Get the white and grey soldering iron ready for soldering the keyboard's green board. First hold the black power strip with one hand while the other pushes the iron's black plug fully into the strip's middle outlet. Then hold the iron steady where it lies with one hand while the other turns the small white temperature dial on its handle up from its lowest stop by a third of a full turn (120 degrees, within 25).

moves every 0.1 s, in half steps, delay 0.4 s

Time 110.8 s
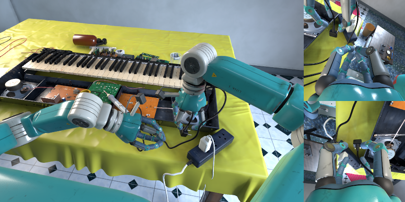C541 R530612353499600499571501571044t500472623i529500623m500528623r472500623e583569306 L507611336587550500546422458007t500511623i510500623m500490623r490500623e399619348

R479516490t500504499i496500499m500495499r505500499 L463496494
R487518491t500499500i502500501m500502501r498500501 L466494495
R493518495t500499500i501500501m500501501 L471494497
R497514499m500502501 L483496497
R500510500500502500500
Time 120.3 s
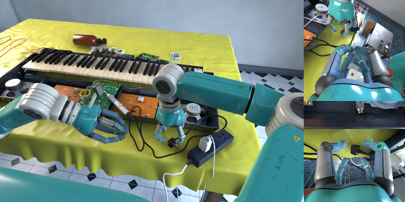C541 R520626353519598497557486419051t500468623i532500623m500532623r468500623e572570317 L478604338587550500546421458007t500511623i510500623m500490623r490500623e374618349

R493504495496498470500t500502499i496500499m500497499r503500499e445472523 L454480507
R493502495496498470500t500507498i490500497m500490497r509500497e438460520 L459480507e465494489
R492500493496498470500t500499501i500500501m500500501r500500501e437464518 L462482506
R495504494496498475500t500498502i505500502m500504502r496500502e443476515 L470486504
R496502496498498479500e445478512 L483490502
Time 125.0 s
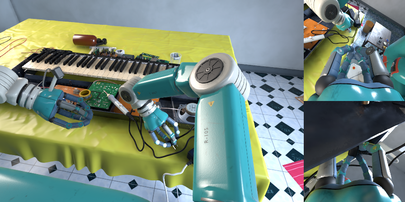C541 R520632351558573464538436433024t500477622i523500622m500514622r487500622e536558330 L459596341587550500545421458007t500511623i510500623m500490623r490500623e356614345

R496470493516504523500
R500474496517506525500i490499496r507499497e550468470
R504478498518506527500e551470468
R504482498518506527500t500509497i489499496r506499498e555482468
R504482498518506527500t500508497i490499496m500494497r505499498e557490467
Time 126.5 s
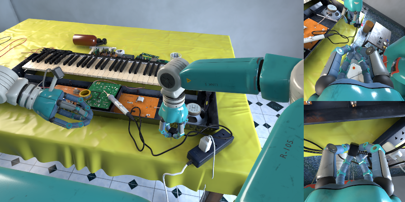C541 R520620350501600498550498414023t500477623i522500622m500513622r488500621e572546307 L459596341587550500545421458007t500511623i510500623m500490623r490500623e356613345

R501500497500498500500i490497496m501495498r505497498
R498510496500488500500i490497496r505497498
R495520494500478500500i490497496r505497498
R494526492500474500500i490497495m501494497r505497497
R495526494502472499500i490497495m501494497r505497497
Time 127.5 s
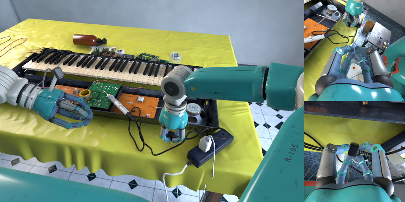C541 R519627349500600499567500426023t500477622i522500622m500513622r488500621e573550308 L459596341587550500545421458007t500511623i510500623m500490623r490500623e356613345

Rt500507497i492498497m501496498r503497499
Rt500502499i497499499m500499499r501499499
Rt500499500i501500500m500501500r499500500
Rt500498500i502500500m500502500r498500500
R500500500498502501500i502500500m500502500
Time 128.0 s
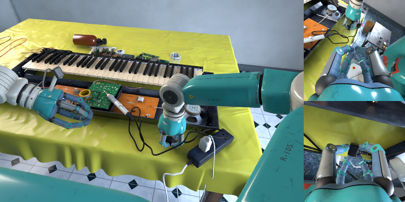C541 R519631349500600499571500429023t500477622i522500622m500513622r488500621e573552309 L459596341587550500545421458007t500511623i510500623m500490623r490500623e356613345

R501498502493508499500
R500496504487512497500
R498496505487516496500
R499498507487516496500e478500518
R499498507485516496500
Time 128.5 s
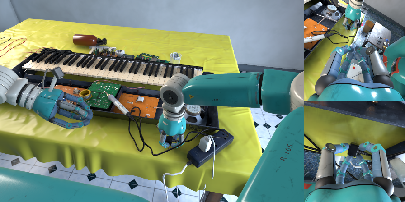C541 R519631349500600498570499428028t500474623i524500622m500515622r486500622e572552310 L459596341587550500545421458007t500511623i510500623m500490623r490500623e356613345

R498496505485516496500
R498498505485516496500
R499498507485516496500t500501499
R499498507484516495500
R500498504487514496500
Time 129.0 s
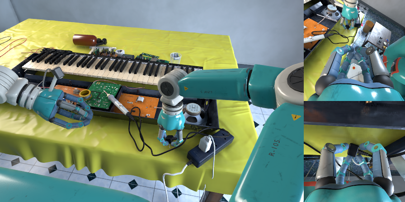C541 R519631351502599484558486420028t500474623i525500622m500516622r485500622e567553315 L459596341587550500545421458007t500511623i510500623m500490623r490500623e356614345

R499498503492508497500t500501500
hold
hold
hold
Rt500498501i497500501m500503501r502500502
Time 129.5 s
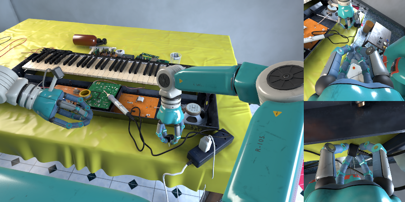C541 R519631353502595470546472416028t500474622i525500622m500516622r485500622e563556319 L459596341587550500545421458007t500511623i510500623m500490623r490500623e356614345

hold
Ri502500501r503500501
Rr503500500
Rt500504498i495500498m500496498r505500497
Rt500507497i489500496m500491496r508500495
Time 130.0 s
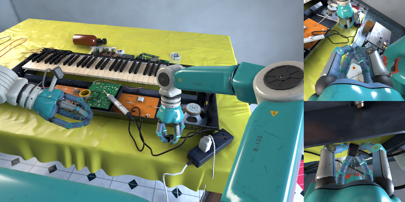C541 R519631353502595470546472416031t500473623i524500623m500517622r486500623e563556319 L459596341587550500545421458007t500511623i510500623m500490623r490500623e356614345

R500496496501496497500t500507498
R500494491505488493500m500494498r507500496
R499494489506482490500i489500497
R498492487508478489500i489500496
R498494487507476487500
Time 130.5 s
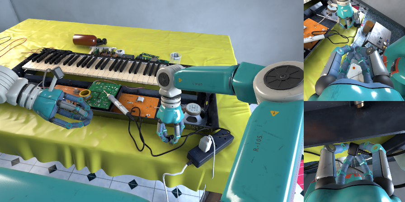C541 R519631352503595470547472416027t500475622i525500623m500514621r489500622e563556319 L459596341587550500545421458007t500511623i510500623m500490623r490500623e356614345

R498498487507476487500r507500497
R498502487507476487500t500506498
R498502487508478489500i489500496
R498502487506480490500
R499502489504482491500
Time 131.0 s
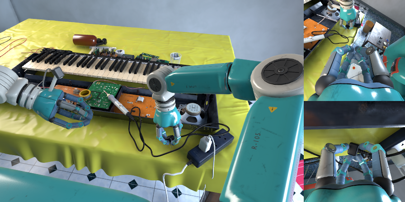C541 R519630350519596479560472425026t500475623i524500623m500514621r489500622e560552319 L459596341587550500545421458007t500511623i510500623m500490623r490500623e356614345

R498500492504488494500
hold
Rt500503499i494500498m500498499r503500498
Rt500499500i499500500m500499500r501500500
Rt500498500i502500500m500502500r498500500
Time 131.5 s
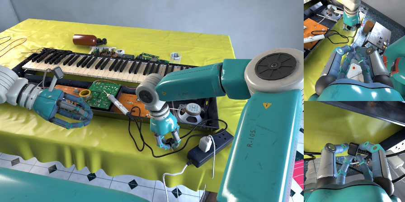C541 R519632347530595488570470435026t500475623i524500623m500514621r489500622e557550319 L459596341587550500545421458007t500511623i510500623m500490623r490500623e356614345

Rt500497500i503500500m500503500r497500500
Rt500497500i504500500m500504500r496500500
Rt500493500i508500500m500513501r487500501
Rm500515501r481500501
Rt500497500m500513501
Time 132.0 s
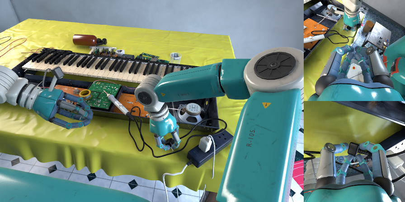C541 R519631347530595488570470435031t500472623i527500624m500516622r488500622e557550319 L459596341587550500545421458007t500511623i510500623m500490623r490500623e356614345

Rr489500500
hold
R500498500500502496500
R497498504497508490500m500501500
R496496506493512486500r499500500
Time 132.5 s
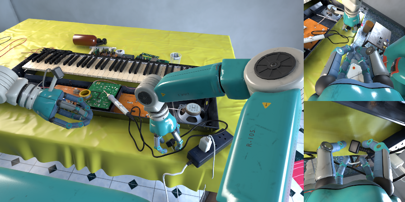C541 R519631347530595488570470435051t500467623i534500624m500531623r470500623e557550319 L459596341587550500545421458007t500511623i510500623m500490623r490500623e356614345

R496496506492514484500i499500499e460500518
R495498507494514483500
R493498508494514483500
R497498508491514482500
R497498508491514482500
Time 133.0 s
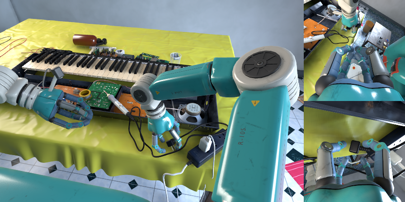C541 R518631349538591481561460431052t500467623i534500623m500532623r468500623e551550323 L459596341587550500545421458007t500511623i510500623m500490623r490500623e356613345

R495498507492512484500
R496498506495512485500
R497496504497510490500
R498496501498504496500
hold
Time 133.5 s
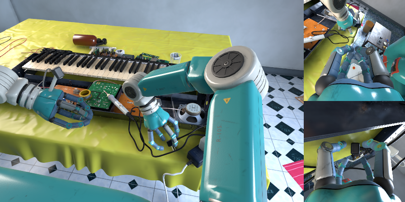C541 R517631351549581468542445428052t500467623i533500623m500532623r467500623e540554328 L459596341587550500545421458007t500511623i510500623m500490623r490500623e356613345

hold
R500498500504496498500t500501500i499500500m500498500r502500500
R502500504507490496500t500505499i493500499m500493499r507500499
R503500505508488494500t500501500i499500500m500499500r501500500
R503500505508488494500t500504499i494500499m500494499r506500499
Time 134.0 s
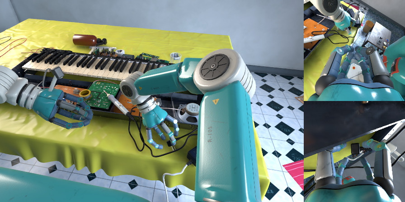C541 R517631352551579465538443427052t500467623i533500623m500532623r467500623e538555329 L459596341587550500545421458007t500511623i510500623m500490623r490500623e356613345

R504500504509488495500t500501501i500500501m500501501r499500501
R504498504509490495500t500502499i496500499m500496499r504500499
R504498503507492496500t500500501i501500501m500502501r498500501
R502500504507494496500
R501498502504496498500t500499501i502500501
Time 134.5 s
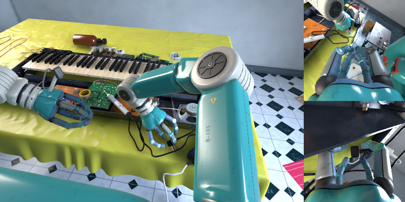C541 R518632354558578477544447427044t500471623i529500623m500528623r472500623e536554328 L459596341587550500545421458007t500511623i510500623m500490623r490500623e356613345

Rr499500500
hold
hold
Rt500505500i495500500m500495500r505500500
R500498500
